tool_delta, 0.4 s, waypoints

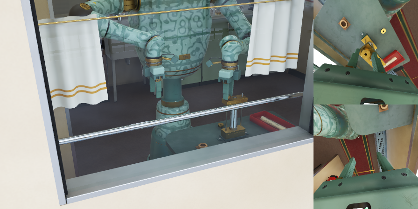R -27 535 1360, 0 100 0, 34 0 -94, 64. L 278 568 1376, -1 100 1, 55 0 84, 36. Base. Camera 778, -2 40 92, 100 4 0

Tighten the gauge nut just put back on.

R500500500 L500500499500500464500 B500500500
